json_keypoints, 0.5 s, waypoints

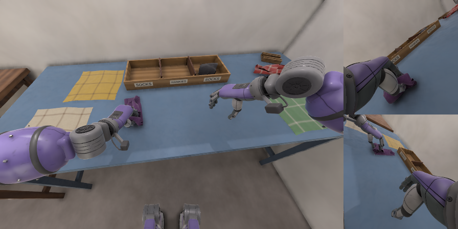R 451 -191 102, 0 0 -100, 70 72 0, 62, tips 15 8 125, 21 86 125, 4 86 126, -13 86 122. L 461 167 24, 35 -7 -93, -92 18 -36, 8, tips 16 -38 123, 21 -61 125, 4 -60 125, -13 -57 122. Base. Head 0 54. Camera 179 0 451, 59 0 -81, 0 -100 0
{"right": {"points": [451.2, -191.1, 222.1, 422.2, -220.9, 102.2, 479.5, -161.7, 101.9], "thumb": [15.0, 8.2, 124.6], "index": [20.8, 85.6, 125.4], "middle": [4.0, 85.6, 125.5], "ring": [-12.7, 86.0, 121.6]}, "left": {"points": [418.6, 175.4, 136.6, 447.9, 169.3, 19.5, 473.4, 164.3, 29.5], "thumb": [16.1, -37.8, 122.9], "index": [20.8, -61.2, 125.0], "middle": [3.8, -59.9, 124.7], "ring": [-12.5, -56.9, 121.8]}, "base": [0.0, 0.0, 0.000], "head": [-0.001, 0.943]}

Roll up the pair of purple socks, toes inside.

{"right": {"points": [451.0, -190.9, 222.2, 422.0, -220.9, 102.3, 479.5, -161.5, 102.0], "index": [20.7, 85.9, 125.4], "middle": [4.0, 85.8, 125.5], "ring": [-12.7, 86.2, 121.6]}, "left": {"points": [436.5, 171.2, 155.9, 456.3, 168.2, 37.2, 475.4, 165.2, 42.1], "thumb": [16.9, -48.8, 118.9], "index": [20.5, -53.5, 122.7], "middle": [4.0, -55.8, 123.1], "ring": [-12.2, -56.1, 122.0]}, "base": [0.2, 0.0, 0.000], "head": [-0.002, 0.942]}
